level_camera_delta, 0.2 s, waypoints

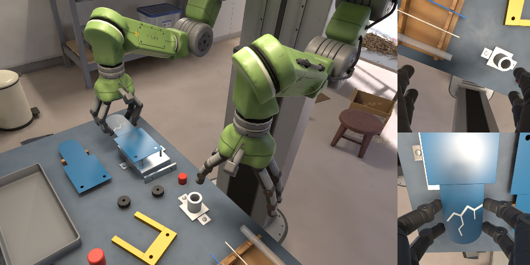R -191 483 632, -2 100 2, -77 0 -63, 51, tips 19 -35 146, 18 33 147, -18 33 147, -18 -35 146. L 100 433 376, 0 100 0, -88 0 48, 126, tips 18 74 147, 18 -74 147, -18 -74 147, -18 74 147. Base. Camera 1377, 3 62 78, 100 -5 0

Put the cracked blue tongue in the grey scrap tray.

R471500464500500501485t500503500i500493499m500493499r500507499 L500500499500501500500 B500500500
